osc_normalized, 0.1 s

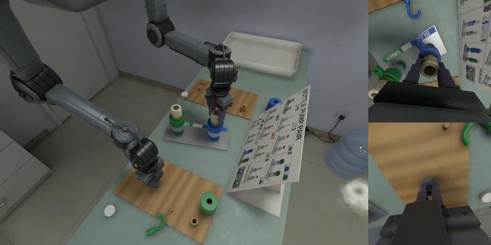R 242 -207 34, -1 0 -100, -8 -100 0, 14. L 366 101 165, 0 0 -100, 90 -43 0, 42. Base. Camera 507 -407 724, -33 56 -76, 89 46 -4

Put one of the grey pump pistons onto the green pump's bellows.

[0.000, 0.000, 0.000, 0.000, 0.000, 0.000, 1.00, 0.000, 0.000, 0.000, 0.000, 0.000, 0.000, -0.17, 0.000, 0.000, 0.000]
